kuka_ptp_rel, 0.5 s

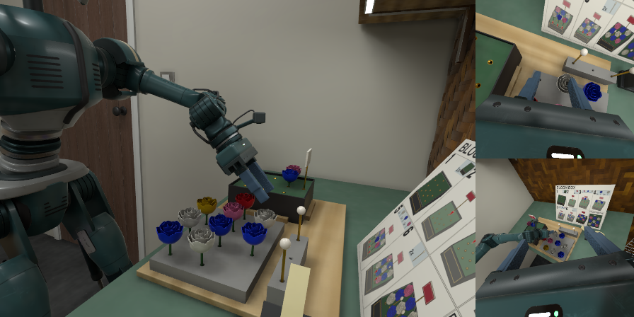R joints 67 63 -9 127 -85 88 30, 397 -232 492, 69 52 -50, 54 -83 -12, 110. L joints 70 21 -83 93 -149 79 76, 584 47 130, 66 1 -75, 3 -100 0, 54. Torso joints 414. Base. Camera 689 -475 322, -30 93 -23, 95 32 4

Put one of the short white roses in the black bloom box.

L: PTP_REL {A1 -0.14, A2 -2.24, A3 -0.71, A4 -1.39, A5 -0.04, A6 -3.29, A7 -3.31}
